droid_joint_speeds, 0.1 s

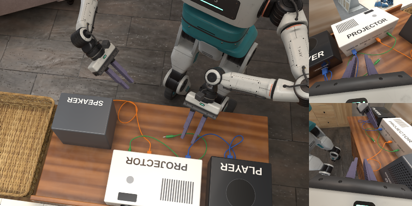R joints 52 54 -53 92 -69 75 -67, 471 -164 103, -4 72 -69, 100 5 0, 23. L joints 88 40 -109 121 -148 77 99, 534 158 84, 70 6 -71, 7 -100 -2, 32. Torso joints 347. Base. Camera 962 290 1258, -37 -24 -90, -54 84 -1

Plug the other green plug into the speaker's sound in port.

[0.00, 0.00, 0.00, 0.00, 0.00, 0.00, -0.01, 0.82, 0.11, 0.29, -0.04, 0.20, 0.04, -0.48, -0.57, 0.83, 0.000, 0.000, 0.000, 0.00]
